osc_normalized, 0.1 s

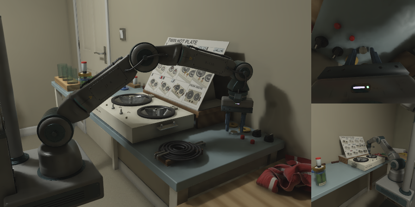R 662 -244 22, -1 0 -100, -73 68 1, 42. Base. Camera -83 -899 412, 49 82 -29, 86 -51 0

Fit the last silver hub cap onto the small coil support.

[0.000, -0.001, -0.013, 0.000, 0.000, 0.000, 0.25, 0.000, 0.000, 0.000]
